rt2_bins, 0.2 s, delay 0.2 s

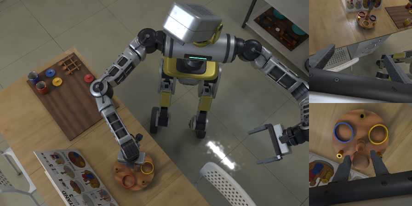R 528 -237 163, 0 1 -100, 5 100 1, 44. L 467 248 380, 16 -75 -65, -97 -24 4, 110. Base. Camera 864 -127 1511, -43 -3 -90, -10 99 2

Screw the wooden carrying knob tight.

0 128 128 128 128 128 127 246 128 128 128 128 128 128 0 128 128 128
